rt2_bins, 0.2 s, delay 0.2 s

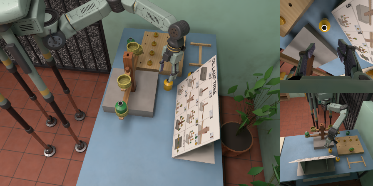R 754 -242 155, -18 -10 -98, 50 -87 0, 68. Base. Camera 518 -952 1033, 8 57 -82, 98 -18 -4

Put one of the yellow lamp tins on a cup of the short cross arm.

0 131 132 116 128 127 138 109 128 128 128
